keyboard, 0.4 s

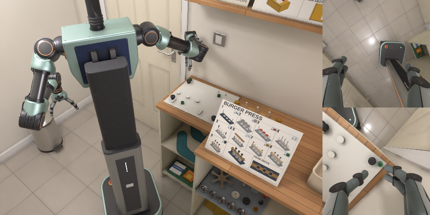R 168 1064 1636, 0 100 0, -9 0 100, 35, tips 0 -27 146, 12 26 147, -12 26 146. L -619 1077 1210, 0 100 0, 96 0 29, 126, tips 0 75 145, 12 -74 147, -12 -74 147. Base. Camera 1203, -2 66 75, 100 3 0

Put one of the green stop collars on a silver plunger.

R> d8 f31 w6 q10 x1
